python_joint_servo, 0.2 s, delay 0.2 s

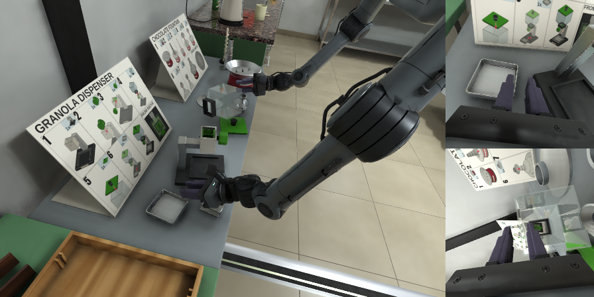R joints -2 34 -47 64 31 31 -35, 469 -295 130, 93 35 -12, -17 12 -98, 27. L joints 38 33 -121 53 43 -19 -87, 526 292 63, 86 -17 -48, -20 -98 0, 24. Torso joints 613. Base. Camera 390 758 667, 8 -75 -66, -97 -20 11
right.servo_j([-0.037, 0.602, -0.813, 1.108, 0.543, 0.535, -0.614])
right.gripper.move(0.027)
left.servo_j([0.670, 0.576, -2.115, 0.928, 0.759, -0.331, -1.519])
left.gripper.move(0.024)
torso.move(0.613)
base.move(0.000, 0.000, 0.000)

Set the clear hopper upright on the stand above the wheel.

right.servo_j([0.033, 0.552, -0.820, 1.036, 0.505, 0.534, -0.624])
